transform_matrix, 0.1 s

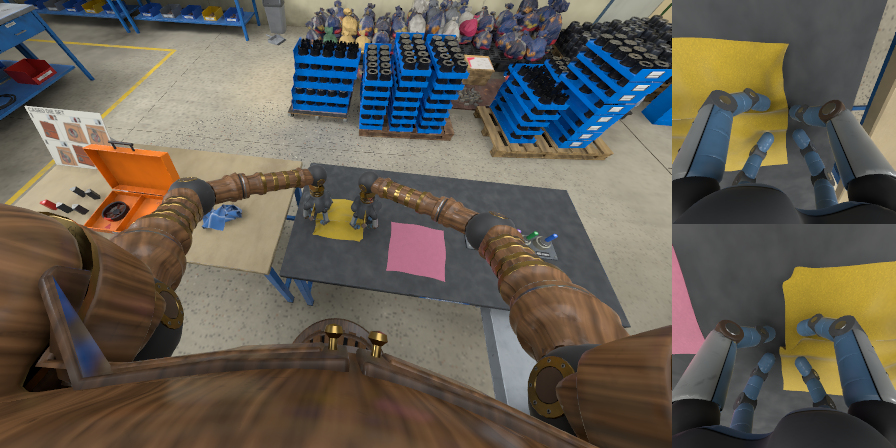R 673 -44 820, 0 -5 -100, 72 69 -4, 52, tips 0 -31 179, 40 -2 179, -2 41 179, -33 0 179. L 677 187 820, 0 6 -100, -70 71 4, 45, tips 0 24 179, 42 3 179, -3 -40 179, -33 0 179. Base. Camera 104 11 1744, 50 7 -86, 15 -99 0
right matrix: -0.692 0.721 0.001 0.673 0.720 0.691 -0.055 -0.044 -0.040 -0.037 -0.999 0.820; gripper: 0.052; thumb: 0.000 -0.031 0.179; index: 0.040 -0.002 0.179; middle: -0.002 0.041 0.179; ring: -0.033 0.000 0.179
left matrix: -0.716 -0.698 0.005 0.677 -0.697 0.715 0.055 0.187 -0.042 0.036 -0.998 0.820; gripper: 0.045; thumb: 0.000 0.024 0.179; index: 0.042 0.003 0.179; middle: -0.003 -0.040 0.179; ring: -0.033 0.000 0.179
base: 0.000 0.000 0.000

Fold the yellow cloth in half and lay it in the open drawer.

right matrix: -0.694 0.720 0.000 0.673 0.719 0.692 -0.060 -0.042 -0.043 -0.042 -0.998 0.817; gripper: 0.044; thumb: 0.000 -0.026 0.179; index: 0.036 0.000 0.179; middle: 0.000 0.036 0.179; ring: -0.027 0.000 0.179
left matrix: -0.717 -0.697 0.003 0.676 -0.696 0.715 0.061 0.184 -0.045 0.042 -0.998 0.817; gripper: 0.035; thumb: 0.000 0.018 0.179; index: 0.038 0.000 0.179; middle: 0.000 -0.035 0.179; ring: -0.027 0.000 0.179
